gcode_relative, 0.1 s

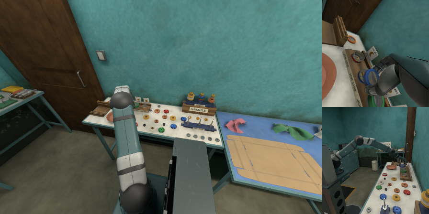R 411 -660 887, 2 -16 -99, 52 -84 15, 51, tips 15 14 124, 21 80 125, 4 80 125. Base. Head -79 39. Camera -44 88 1497, 14 -76 -63, -98 -19 0

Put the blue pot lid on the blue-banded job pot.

G91 G1 X3.6 Y-3.8 Z-6.7 A0.0 B0.0 C0.0 S36.6
